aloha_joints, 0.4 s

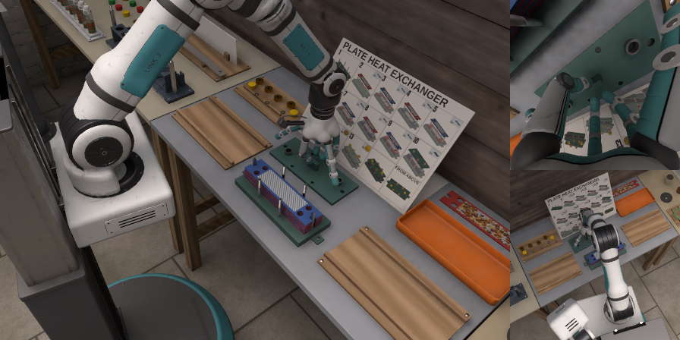R joints -2 37 104 0 39 -12, 589 19 52, 0 0 -100, 97 24 0, 24, tips 0 -20 147, 112 -36 129, 12 16 147, -12 16 146, -109 -35 133. Torso joints 667. Base. Camera 50 -701 886, 31 63 -71, 90 -43 2
[-0.033, 0.640, 1.820, 0.007, 0.680, -0.211, 0.15, 0.000, -0.020, 0.147, 0.112, -0.036, 0.129, 0.012, 0.016, 0.147, -0.012, 0.016, 0.146, -0.109, -0.035, 0.133, 0.667, 0.000, 0.000, 0.000]

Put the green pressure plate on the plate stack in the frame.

[-0.033, 0.674, 1.819, 0.007, 0.644, -0.211, 0.15, 0.000, -0.020, 0.147, 0.113, -0.036, 0.129, 0.012, 0.017, 0.147, -0.012, 0.016, 0.147, -0.113, -0.036, 0.129, 0.667, 0.000, 0.000, 0.000]
